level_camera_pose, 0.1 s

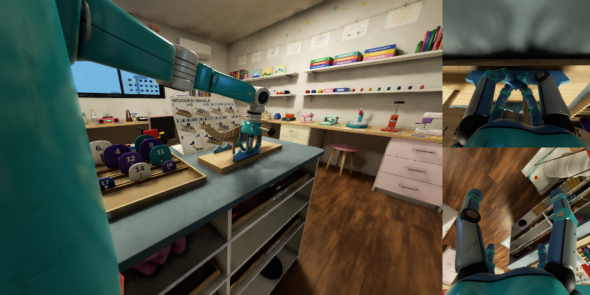R 353 -91 -64, 0 100 0, -62 0 78, 126, tips 0 -73 123, 72 0 123, 0 72 123, -72 0 123. L 112 195 583, -8 99 11, -7 10 -99, 7, tips 0 10 120, 11 0 120, 0 -10 120, -10 0 120. Base. Head 52 17. Camera 1087, 0 30 95, 100 0 0
R588477234500600500438500578126t500500500i500500500m500500500r500500500 L528549396492599511493510401007t500500500i500500500m500500500r500500500 B500500500 E500500

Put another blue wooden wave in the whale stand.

L528549396497600506493506400000t500490494i476498481m501523483r522498484
